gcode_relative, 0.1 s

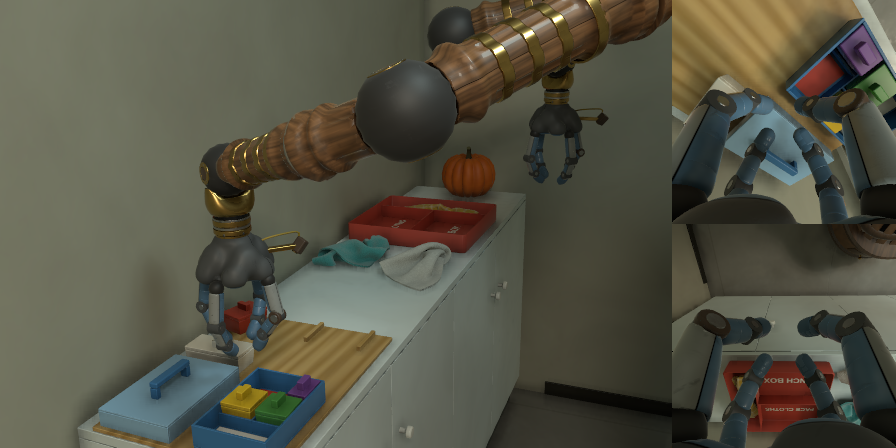R 372 -529 947, 0 0 -100, 70 71 0, 51, tips 0 -35 179, 35 0 179, 0 35 179, -35 0 179. L 697 410 865, -1 0 -100, -100 -2 1, 41, tips 0 30 178, 31 0 179, 0 -30 179, -31 0 179. Base. Camera 59 1326 1391, 43 -86 -29, -90 -44 -4

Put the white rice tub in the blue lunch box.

T1 G91 G1 X0.0 Y0.0 Z0.0 A0.0 B0.0 C0.0 S50.9
T2 G91 G1 X10.6 Y-7.5 Z0.2 A0.0 B0.0 C0.0 S41.3
